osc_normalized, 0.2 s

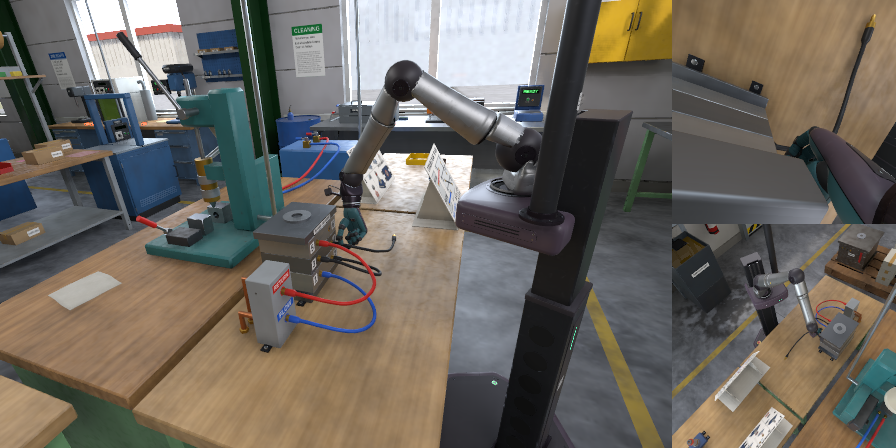R 460 280 111, -24 80 -56, -8 -59 -81, 0, tips 16 35 106, 19 55 108, 7 46 63, -10 43 55, -22 42 51. Base. Camera -277 968 664, 67 -61 -42, -69 -72 -6

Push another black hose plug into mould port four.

[0.014, 0.005, 0.006, 0.000, 0.000, 0.000, 1.00, 0.000, 0.000, 0.000, 0.000, 0.000, 0.000, 0.000, 0.000, 0.000, 0.000, 0.000, 0.000, 0.000, 0.000, 0.000, 0.000, 0.000, 0.000]
